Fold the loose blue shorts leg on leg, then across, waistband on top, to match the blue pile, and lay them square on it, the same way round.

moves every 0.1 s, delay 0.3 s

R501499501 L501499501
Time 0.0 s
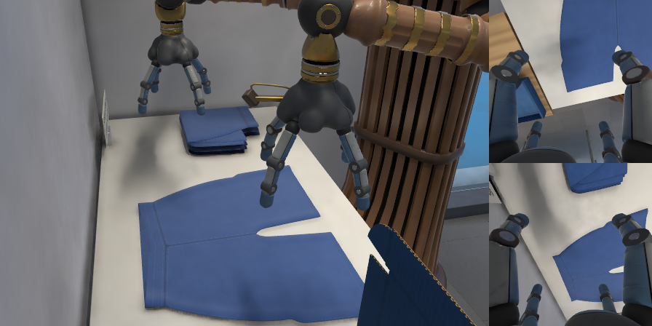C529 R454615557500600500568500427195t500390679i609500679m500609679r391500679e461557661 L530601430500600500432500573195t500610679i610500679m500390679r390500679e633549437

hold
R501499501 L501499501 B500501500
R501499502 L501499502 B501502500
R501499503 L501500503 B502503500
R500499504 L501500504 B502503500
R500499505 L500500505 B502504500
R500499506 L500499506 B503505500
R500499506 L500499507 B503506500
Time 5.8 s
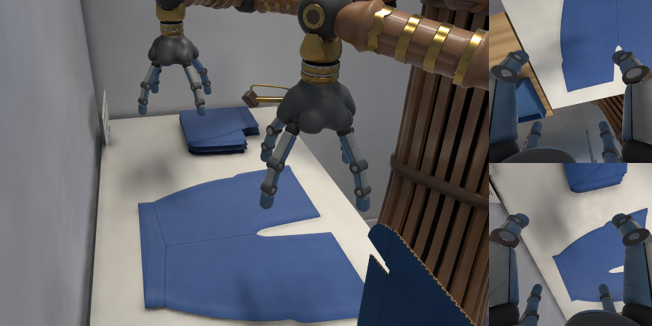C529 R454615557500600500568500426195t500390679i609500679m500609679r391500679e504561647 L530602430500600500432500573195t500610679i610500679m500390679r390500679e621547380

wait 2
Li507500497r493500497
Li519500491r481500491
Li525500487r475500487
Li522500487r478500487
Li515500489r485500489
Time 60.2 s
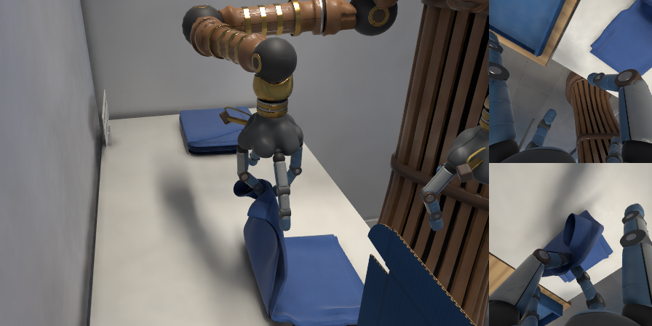C529 R514629460499600500597501523004t500489676i629500671m498513674r385500677e475565556 L600617417500600500400500501095t500557679i646500658m500442679r354500657e693561372

R517506505500500501500
R517507505500500502500
R518508505e501502493
R518508505499500502500
R518509505499500502500
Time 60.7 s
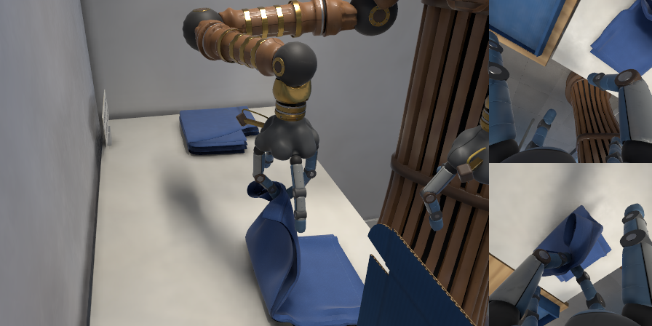C529 R522632462496600499597504523004t500489676i629500671m498513674r385500677e476567554 L600617417500600500400500501095t500557679i646500658m500442679r354500657e693561372

R519510505499500502500
R519510505500500502500
R518511505500500502500
R517512505499500502500
R517512505499500503500
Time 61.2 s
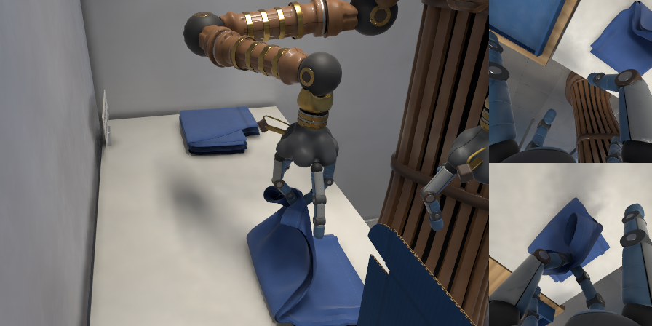C529 R532637464492600498597508523004t500489677i629500671m498513674r385500677e477569549 L600617417500600500400500501095t500557679i646500658m500442679r354500657e693561372

R517513506499500503500
R517513505499500502500
R516513505500500502500
R516513505500500503500e505506485
R516514505499500503500e505506486
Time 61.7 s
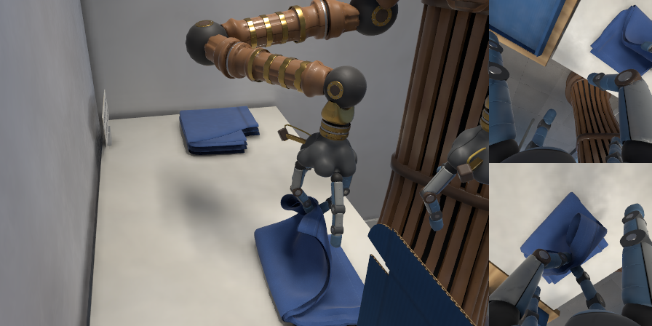C529 R542644466487599497596513523004t500489677i629500671m498513674r385500677e479573543 L600617417500600500400500501095t500557679i646500658m500442679r354500657e693561372

R514514504499500502500e506507487
R513514504499500502500
R513515505499500502500
R513515504
R511514504
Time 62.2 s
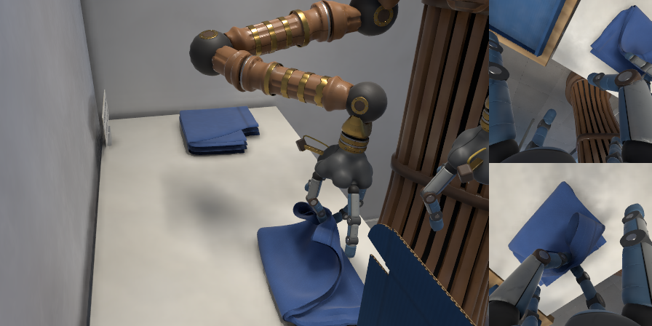C529 R550653467482598496596518523004t500489677i629500671m498512674r385500677e482577535 L600617417500600500400500501095t500557679i646500658m500442679r354500657e693561372

R510514503
R510514503
R508513503
R507513503
R506512503
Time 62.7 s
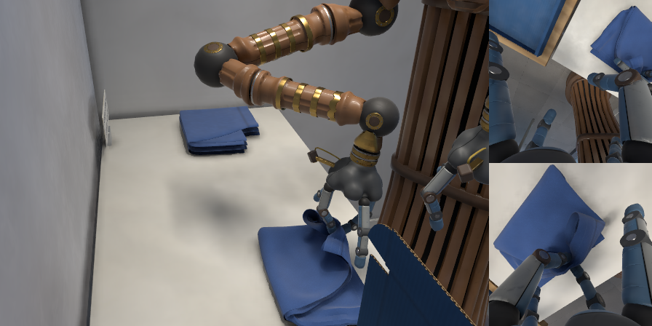C529 R556661469480598495595520523004t500489677i629500671m498512674r385500677e485583530 L600617417500600500400500501095t500557679i646500658m500442679r354500657e693561372

R505511503
R503509502
R502507501
R501504501
hold
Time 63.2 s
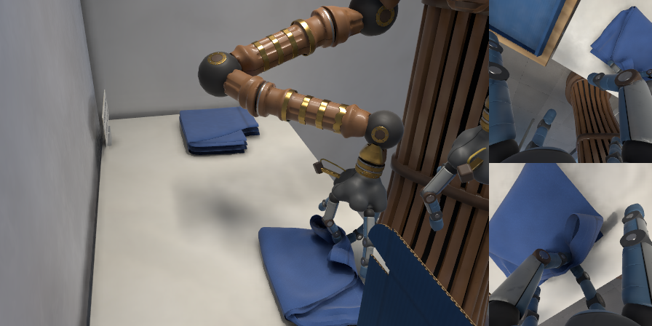C529 R560669470480598495595520523004t500489677i629500671m498512674r385500677e487588528 L600617417500600500400500501095t500557679i646500658m500442679r354500657e693561372

R500500502
hold
hold
R500499501500500501500
R500499501500500500500t500519485i502500498m502475481r497500498
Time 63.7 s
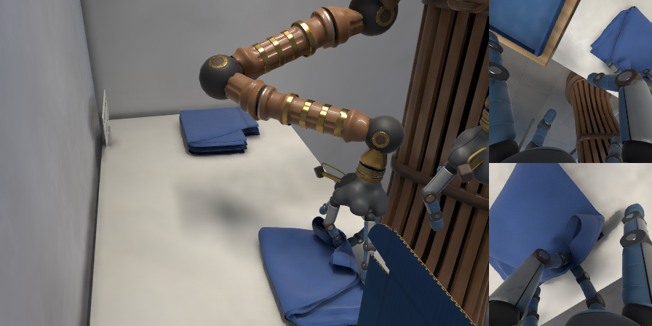C529 R561671470480598495595520523004t500489677i629500671m498512674r385500677e487589528 L600617417500600500400500501095t500557679i646500658m500442679r354500657e693561372

R501499502500500499500t500498496i505500496m502497495r485500492
R501500502500500498500t500477501i514500490m502525504r483500491
Rt500472502m502535506r479500487
R501499501500500498500t500468503m501536506r484500489
Rt500482502i505500496m500518502r488500490
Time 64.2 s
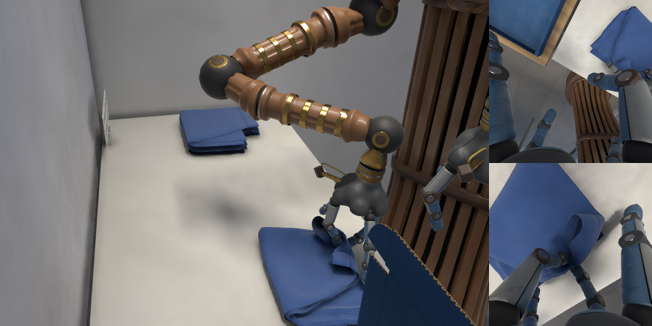C529 R561671470481598495595520523005t500487676i627500672m498512673r380500675e487589528 L600617417500600500400500501095t500557679i646500658m500442679r354500657e693561372

R501499501501500498500t500492501i505500496m500506500r493500494
R501500501501500498500t500499500i505500496r495500496
R501500502500500498500t500501500i505500496m500499500
R501499502500500498500r498500498
hold
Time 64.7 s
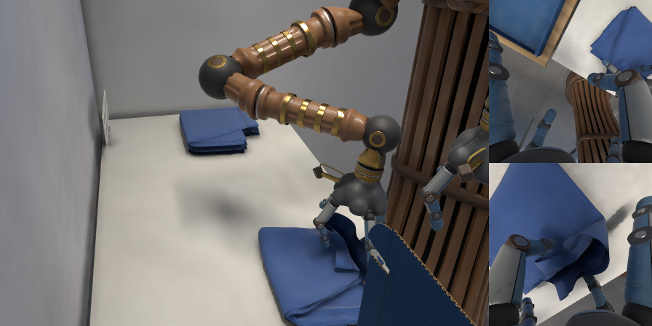C529 R561671470484599496596516523077t500451679i641500662m500549679r358500661e487590530 L600617417500600500400500501095t500557679i646500658m500442679r354500657e693561372

R500499501500500498500i502500498r498500498
R501499501
R501499501500500498500
R501500501501500498500
R501500502501500498500
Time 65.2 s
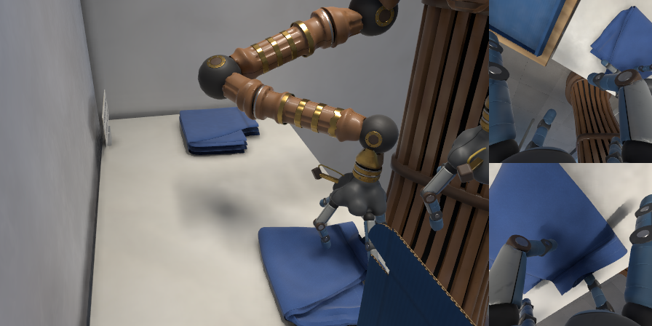C529 R562671470487599497596513523076t500452679i644500659m500548679r356500660e486590532 L600617417500600500400500501095t500557679i646500658m500442679r354500657e693561372

R501499502500500498500
R501499501500500498500
hold
R500500502500500498500
R501500502
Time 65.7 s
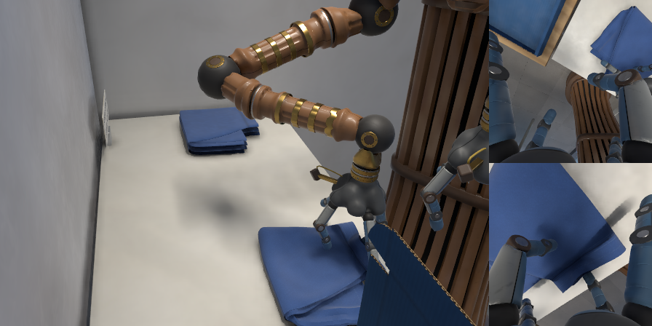C529 R562671470491600498597509523076t500452679i644500659m500548679r356500660e486591534 L600617417500600500400500501095t500557679i646500658m500442679r354500657e693561372

R501499502500500498500
R501499501
hold
hold
hold
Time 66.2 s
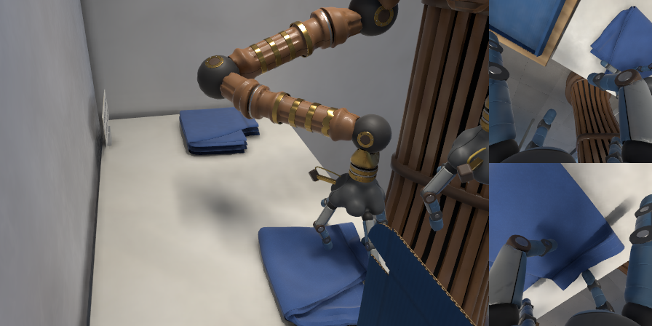C529 R563671470494600498597506523076t500452679i644500659m500548679r356500660e485592535 L600617417500600500400500501095t500557679i646500658m500442679r354500657e693561372

R503499502 Lt500495500m500505500
R507499503500501500500 L499499502
R509499504 L498500502t500495500m500505500
R509498504500501499500 L498500503t500495500m500505500
R509496504 L498500503t500496500m500505500
R508495505500501500500 L497500503t500497499m500504499
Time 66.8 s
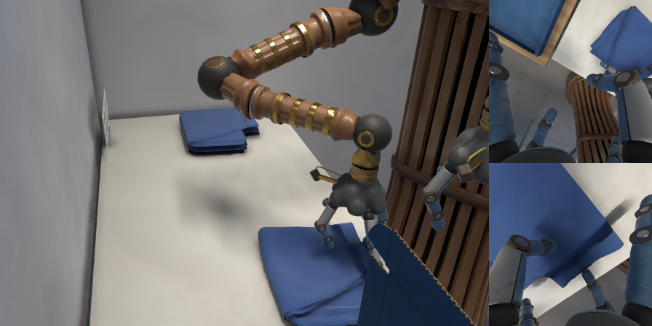C529 R564671471495600498597506523076t500452679i644500659m500548679r356500660e486592535 L600617417500600500400500501088t500553679i646500658m500446679r354500657e692561372

R508493505500502500500 L496501503t500490497i497500503m500515496r503500503
R507492505 L495501503t500498500i499500500m500503500r501500500
R506490506500501500500 L493502504t500494499i498500502m500509498r503500502
R504489507500502499500 L492503504t500505502i502500498m500494502r498500498
R501488507e497493502 L491503504
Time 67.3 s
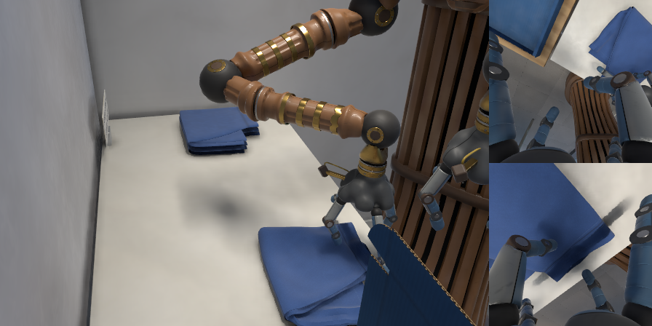C529 R569669473495600499598505520076t500452679i644500659m500548679r356500660e487594532 L598617418500600500400500501071t500546678i645500658m500454678r354500658e690561372

R499486507501502500500 L490503505m500493502
R496484506500502500500 L489505505500499500500i503500497
R494485506500502499500 L488506504
R490484507500502499500 L486506505
R487484507500502500500 L483506505
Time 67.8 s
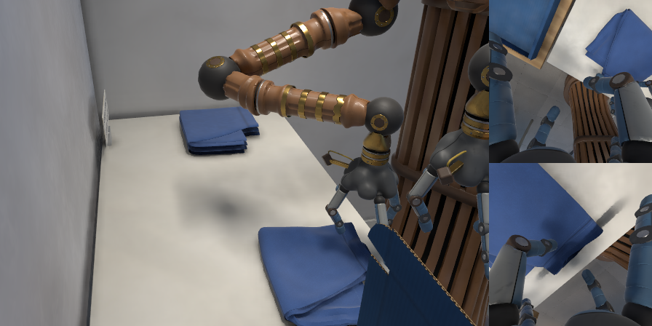C529 R571662476496600499598504517076t500452679i644500659m500548679r356500660e486591532 L593619419500600500400500501074t500547679i643500661m500454679r354500657e684562371

R484485506500502500500 L482507505
R482485506501502499500 L481509506
R480485506501502499500 L479509505
R477486506500502500500 L478509505
R475488506500502500500 L477510505
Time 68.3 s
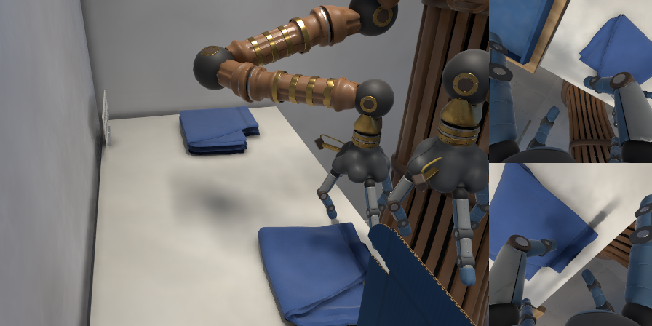C529 R565654478497600499599503513076t500452679i644500659m500548679r356500660e482586539 L585624421500600501400500500075t500547679i643500660m500452679r354500657e675563370

R474489504500502499500 L476510505
R473491503500502500500 L475510505
R472493503500502500500 L474510504e472509504
R472494502500502500500 L473510504499499501500
R473495502500502500500 L473511504
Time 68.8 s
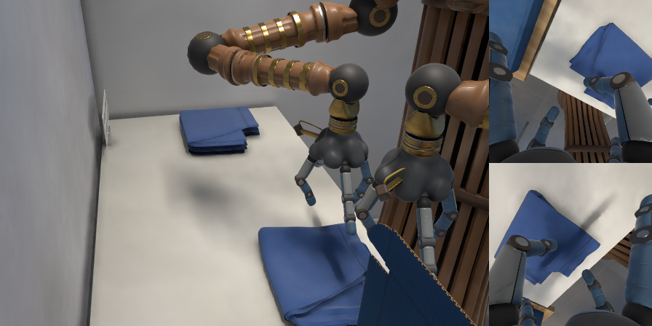C529 R552647481499600499600502509076t500452679i644500659m500548679r356500660e478581553 L572629423501600501400501500075t500547679i643500660m500452679r354500657e661566370

R474496501500502500500 L473510504
R474497500500502500500 L473510503
R476498500500502500500e499494514 L473510503
R478499499500502500500e499494512 L474509503
R480499499500502500500 L476508502
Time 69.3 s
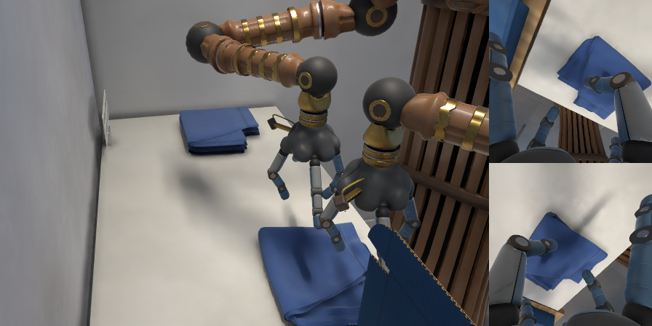C529 R536644482499600499600501506076t500452679i644500659m500548679r356500660e476578566 L557636425501600500400501499075t500547679i643500660m500452679r354500657e646569372

R482500498 L477508502
R485500498500501500500 L479507502
R487500498 L481506502
R490501499500501500500 L483505501
R492501499 L487504501
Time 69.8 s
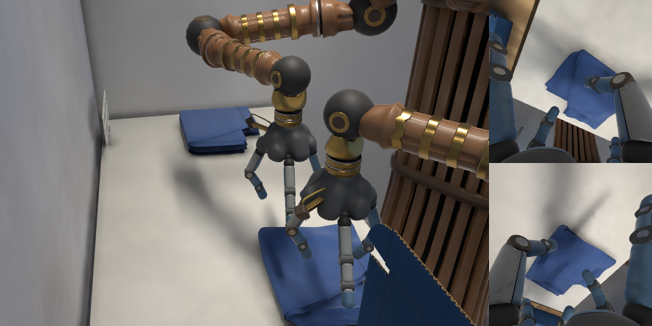C529 R523644481500600500600500503076t500452679i644500659m500548679r356500660e476575573 L542641426501600500400501499075t500547679i643500660m500452679r354500657e633571376

R496500499 L493502501
hold
hold
hold
hold
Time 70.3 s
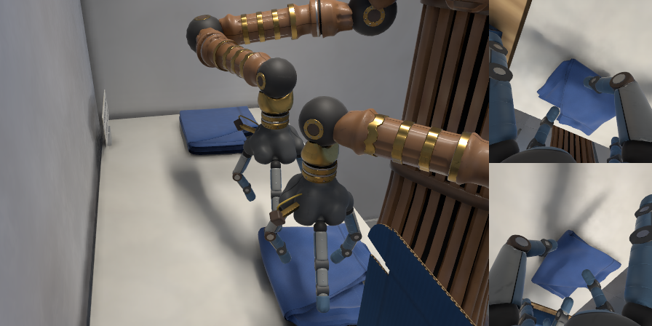C529 R517644480501600500600499501076t500452679i644500659m500548679r356500660e476575575 L533644427500600500400500499075t500547679i643500660m500452679r354500657e626572379

hold
R502499499
hold
hold
hold
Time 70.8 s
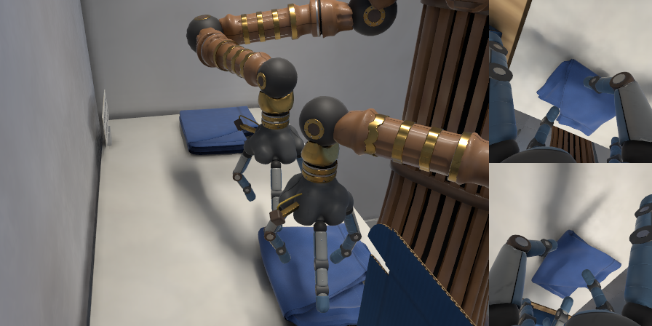C529 R518644480500600500600500501076t500452679i644500659m500548679r356500660e476575575 L533644426500600500400500499075t500547679i643500660m500452679r354500657e626572379

R502500500 L502499500
R502500499 L502500499 B500500499
R502499498 L503500497500499500500 B500500497
R503499496 L505499497 B500500496
R503499495500499500500 L506499496500499500500 B500500495
R504499494 L506499495500499500500 B500500493
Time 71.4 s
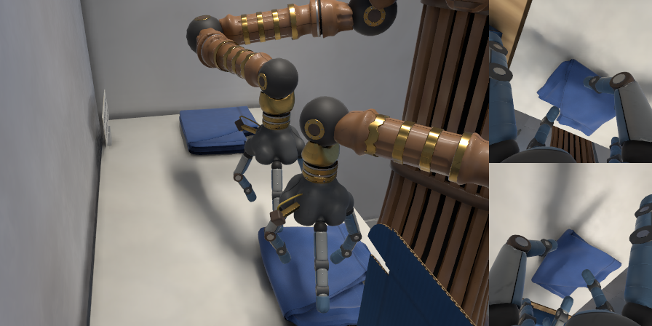C529 R518644480500600500600500501076t500452679i644500659m500548679r356500660e476576575 L533644426500600500400500499075t500547679i643500660m500452679r354500657e626572379

R504499493500498501500 L507499494500498500500 B500500492
R505499492 L508499493500498500500 B499499491
R506499491500498500500 L510500492500498500500e510505497 B499499490
R506499491499497500500 L511499492500498500500 B500499489
R507500489499497500500 L511499490500498500500 B500500487
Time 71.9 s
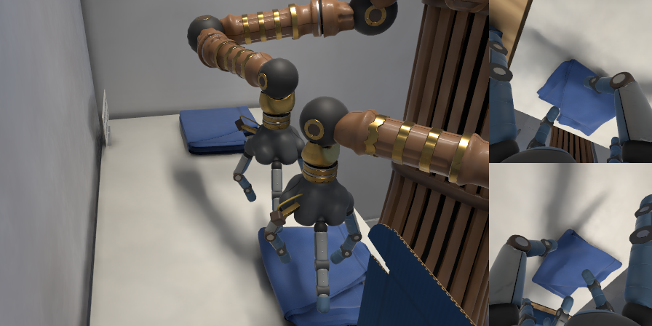C529 R518644479500600500600500501076t500452679i644500659m500548679r356500660e476575574 L533644426500600500400500499075t500547679i643500660m500452679r354500657e626572378

R507500487500498500500 L511500489500497500500 B499500486
R507499486500497500500 L513500488500497500500 B499499485
R508499486500497500500 L515499487500497500500 B500499484
R509499486500497500500 L514499488500496500500 B500499483
R508499484499496500500e500497481 L514499487500496500500 B499499482
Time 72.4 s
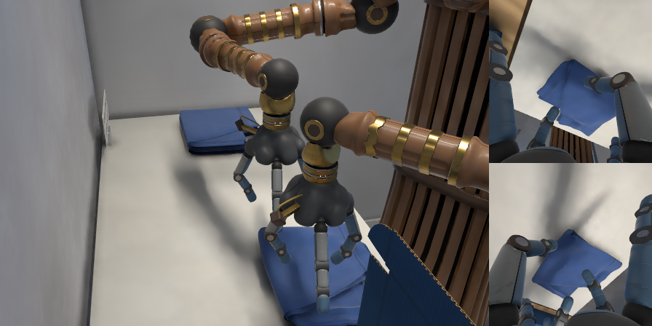C529 R518644479500600500600500501076t500452679i644500659m500548679r356500660e478576575 L533644426500600500400500499075t500547679i643500660m500452679r354500657e625573376

R509499483499496500500 L516499485500496499500 B499499481
R510499483500496500500 L517499485500496499500 B499499481
R510499483500496500500 L517499484500496500500 B499499480
R510499482499496500500 L518499484500496500500 B499499479
R510499481499496500500 L518499484500496500500 B499500478
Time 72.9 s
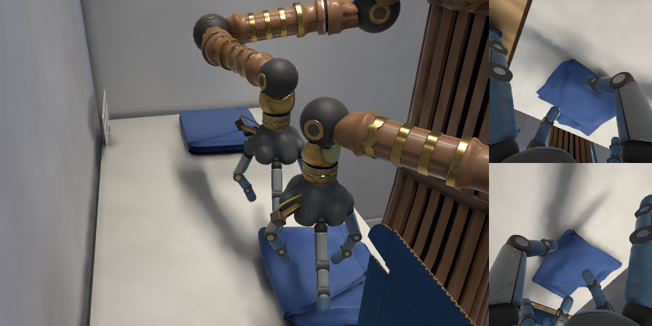C529 R518644479500600500600500501076t500452679i644500659m500548679r356500660e480575576 L533644426500600500400500499075t500547679i643500660m500452679r354500657e624573374

R511500481500496500500 L518499483499496500500 B499499478
R511500480500495500500 L519499482499496500500e521504495 B500499477
R511500480499495500500 L520499483500495500500 B500499477
R511499480499496501500 L519500483500495499500 B499499476
R511499480500496501500e502498475 L520500483500495499500 B499499476
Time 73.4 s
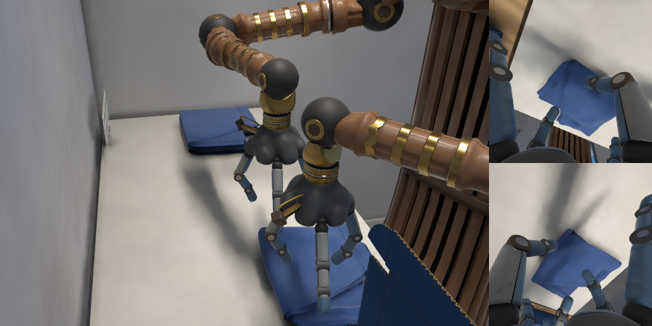C529 R518644479500600500600500501076t500452679i644500659m500548679r356500660e484575578 L534644426499600500400499499075t500547679i643500660m500452679r354500657e623573373

R511499480500495500500e502497475 L520499483500495500500 B499499476
R511499479499495500500e502498477 L520499482500496500500 B499499476
R511499479499495500500 L520499482500496499500 B499499476
R511499480500495500500 L520499482500495499500 B499499476
R511500480500495500500 L520499482500495500500 B499499476
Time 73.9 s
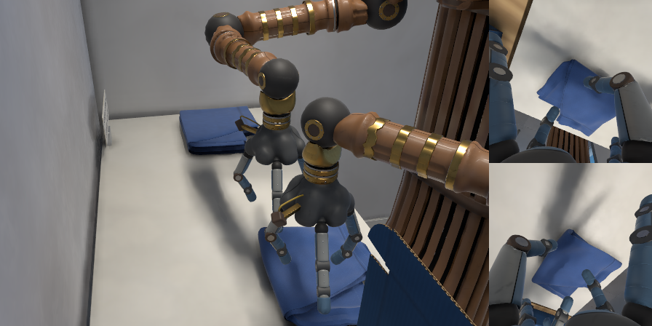C529 R518644479500600500600500501076t500452679i644500659m500548679r356500660e488574579 L533644426499600500400499499075t500547679i643500660m500452679r354500657e623574371

R511499480499496500500 L520499483499495500500 B499499476
R511499480499496500500 L519499483499495500500 B499499476
R511499480499495500500 L519499483500495500500 B499499476
R511499480499495500500e503498478 L519499483500496499500 B499499477
R511499481500496501500 L519499483500496499500 B499499477
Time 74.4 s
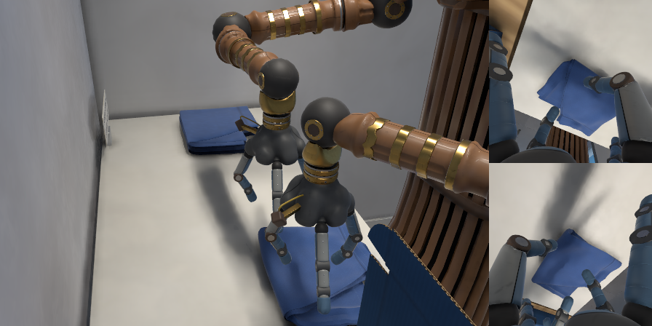C529 R518644479500600500600500501076t500452679i644500659m500548679r356500660e493574580 L534644426500600500400500499075t500547679i643500660m500452679r354500657e622574370

R510499482500496501500 L518499484500495500500 B500499478
R510499482499496500500 L518499484500496500500 B500499479
R509499482499496500500 L517499484500496500500e522503498 B499499479
R509500483500496500500 L517499485499496500500e521503498 B499499479
R510499484500496500500 L517498486499496500500 B499499480
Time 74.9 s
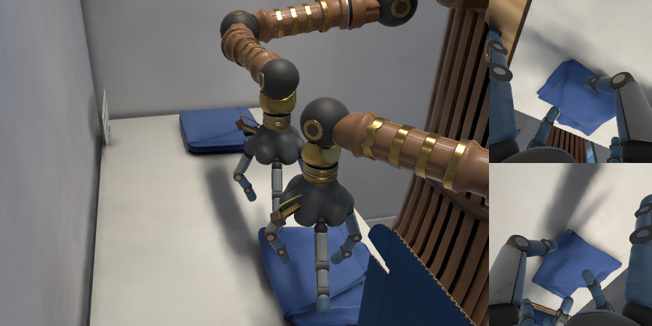C529 R518644479500600500600500501076t500452679i644500659m500548679r356500660e498573582 L533644426500600500400500499075t500547679i643500660m500452679r354500657e621573370

R509499485499496500500 L515499487500496500500 B499499482
R508499485499496501500 L514499488500497499500 B499499483
R508499486499497501500e503498482 L514499488500497499500 B500500483
R508499487500497500500e503497483 L513499488500497500500 B500500484
R507500488500497500500e502498487 L512499489500497500500 B500499485
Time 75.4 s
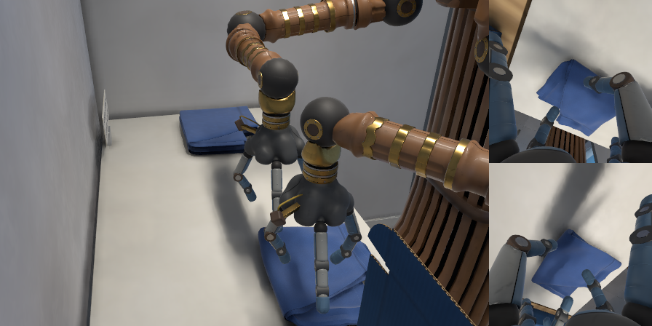C529 R518644480500600500600500501076t500452679i644500659m500548679r356500660e503574583 L533644426500600500400500499075t500547679i643500660m500452679r354500657e622573371

R507500489499497500500 L512499491500497500500 B499499486
R505499491499498500500 L511499492500498500500 B499499488
R506498491500498500500 L510498492499498500500 B500500489
R506499492500498500500 L509499493499498500500 B500500490
R504500493 L507500493500498500500 B499500491
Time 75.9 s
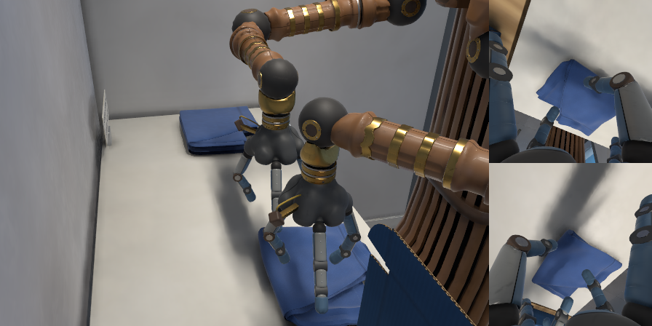C529 R518644480500600500600500501076t500452679i644500659m500548679r356500660e507573584 L533644426500600500400500500075t500547679i643500660m500452679r354500657e622573371

R504499494500499500500 L507499495 B500499492
R504498495500498501500 L506498497500499500500 B500499493
R503499497 L504499498 B500500495
R502500498 L504500499500499500500 B500500497
L503499499 B500500498
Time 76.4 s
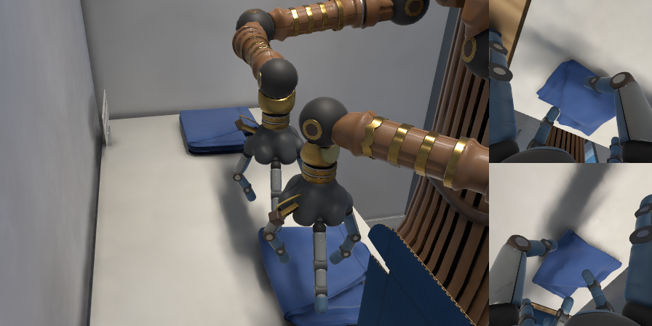C529 R518644480500600500600500500076t500452679i644500659m500548679r356500660e510573584 L533644426500600500400500500075t500547679i643500660m500452679r354500657e622572372

R502499500 L502499500
hold
hold
hold
R501503501 L500503501
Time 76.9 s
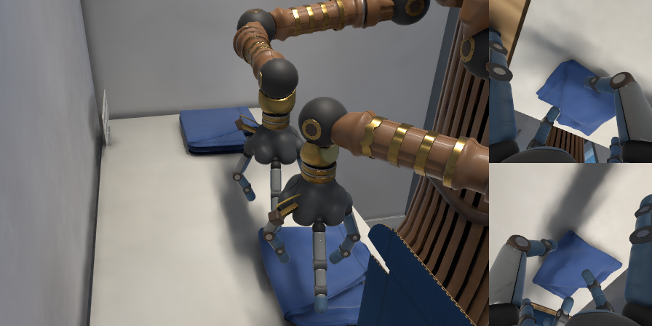C529 R518644480500600500600500500076t500452679i644500659m500548679r356500660e510573584 L533644426500600500400500500075t500547679i643500660m500452679r354500657e622572372

R500508500 L498507501
R500511500500500499500 L497511501500500499500
R499513500 L497513501
R499515499500501499500 L496514501
R500516499 L496515502500501499500
R500517500499500499500 L496517502
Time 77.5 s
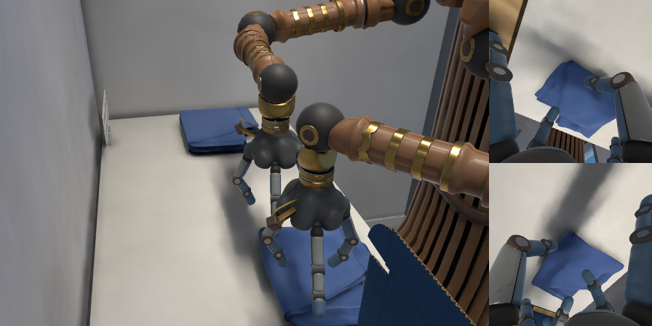C529 R518647480500600500600500500076t500452679i644500659m500548679r356500660e511575584 L532648427501600500400501500075t500547679i643500660m500452679r354500657e621574372

R499518500499501499500 L496518501499501499500
R499518500e502507497 L497518502
R500518500500500499500 L497517501
R500518500500500499500 L498517501500500499500
R500517500499501499500 L498517501500501499500
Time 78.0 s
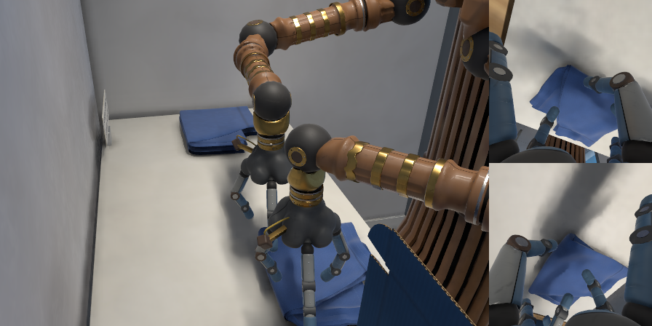C529 R517657479503600500600497499076t500452679i644500659m500548679r356500660e512581583 L529657427503600500400503501075t500547679i643500660m500452679r354500657e616578373

R500516500499501499500 L498517501500501499500
R499516501500501499500 L498515502
R500514501 L499513501499500499500e495511503
R501513500499500499500 L500512501
R501511500 L500510501500501499500
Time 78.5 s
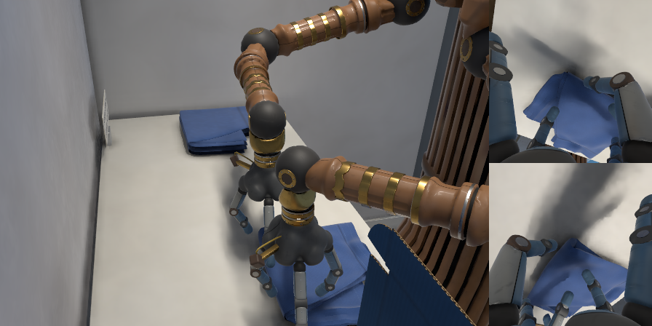C529 R516667478505600500600495498076t500452679i644500659m500548679r356500660e513586582 L528668427505600500400505502075t500547679i643500660m500452679r354500657e613583375

R501509501500501499500 L500509501
R501507501 L501507501
R501505501 L501505501
R501502501 L501502501
Rm499500500
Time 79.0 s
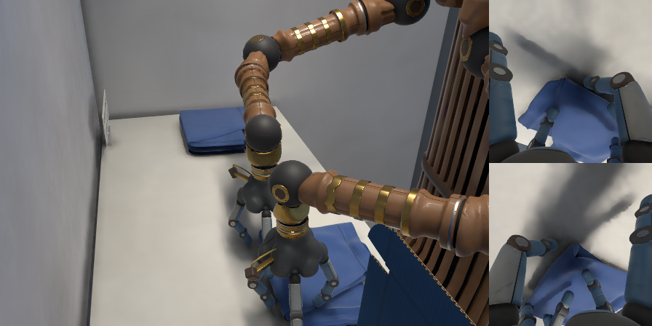C529 R516675478507600500600493497075t500452679i644500659m500548679r356500660e515591582 L527675427507600500400507503075t500547679i643500660m500452679r354500657e611587376

hold
hold
R502500501t500505500i502500498m500496501r498500498 L502500501t500495500i503500497m500505500
R503500501 L503500501
R503500501t500505500m500496500 L504500501t500495500
R503501501500500501500t500505500m500495500 L504500501t500495500m500505500
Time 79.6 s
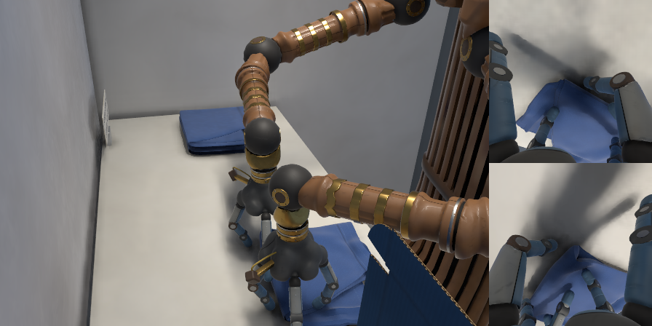C529 R516676478508600500600492497075t500453679i644500659m500547678r356500660e515592581 L527676427507600500400507503075t500547679i643500660m500453679r354500657e611588376

R504501501t500505500m500495500e500497497 L503500501t500495500m500504500
R504500501t500505500 L503500500500500501500t500495500m499504500
R503501501t500505500m500496500 L504500500t500495500m499504500
R504501501500500501500t500505500m499495500 L504500501t500495500m500504500
R504501501500500502500t500505500 L504500501t500494500m500504501
